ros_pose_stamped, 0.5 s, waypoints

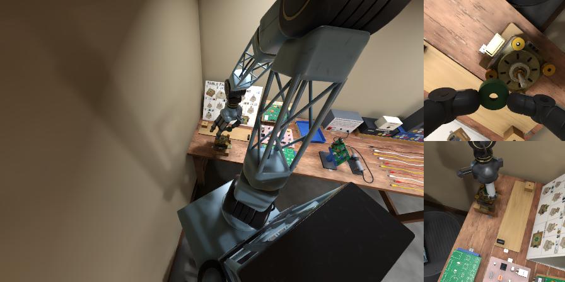R 462 -208 196, 0 -1 -100, 10 100 -1, 27, tips 0 -27 158, 30 94 176, 0 23 160, -30 104 172. Base. Camera 5 168 835, 53 -29 -80, -49 -87 0
pose: {position: {x: 0.4615, y: -0.2084, z: 0.1957}, orientation: {x: 0.049, y: 0.999, z: -0.004, w: 0.001}}
gripper: {position: 0.0271}
thumb: {thumb_x: 0.0000, thumb_y: -0.0270, thumb_z: 0.1581}
index: {index_x: 0.0303, index_y: 0.0943, index_z: 0.1765}
middle: {middle_x: 0.0000, middle_y: 0.0234, middle_z: 0.1602}
ring: {ring_x: -0.0303, ring_y: 0.1040, ring_z: 0.1723}
base: {forward: 0.0000, left: 0.0000, turn_left: 0.000}

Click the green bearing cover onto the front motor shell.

pose: {position: {x: 0.4667, y: -0.1659, z: 0.1787}, orientation: {x: 0.053, y: 0.999, z: 0.002, w: -0.001}}
gripper: {position: 0.0125}
thumb: {thumb_x: 0.0000, thumb_y: -0.0215, thumb_z: 0.1559}
index: {index_x: 0.0303, index_y: 0.0941, index_z: 0.1766}
middle: {middle_x: 0.0000, middle_y: 0.0161, middle_z: 0.1568}
ring: {ring_x: -0.0303, ring_y: 0.0977, ring_z: 0.1750}
base: {forward: -0.0002, left: 0.0000, turn_left: 0.000}
